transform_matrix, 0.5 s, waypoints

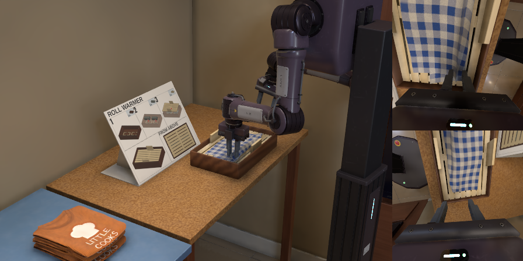R 380 -107 182, 20 5 -98, 96 18 21, 50. L 352 133 72, 0 0 -100, -98 -19 0, 20. Base. Camera -793 1605 1002, 61 -68 -41, -74 -67 0
right matrix: -0.182 0.962 0.204 0.380 0.983 0.176 0.045 -0.107 0.007 0.209 -0.978 0.182; gripper: 0.050
left matrix: 0.191 -0.982 0.003 0.352 -0.982 -0.191 -0.001 0.133 0.002 -0.003 -1.000 0.072; gripper: 0.020
base: 0.000 0.000 0.000

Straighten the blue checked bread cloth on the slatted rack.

right matrix: -0.182 0.962 0.203 0.380 0.983 0.176 0.045 -0.108 0.007 0.208 -0.978 0.182
left matrix: 0.190 -0.982 0.003 0.351 -0.982 -0.190 -0.002 0.133 0.002 -0.002 -1.000 0.072; gripper: 0.010
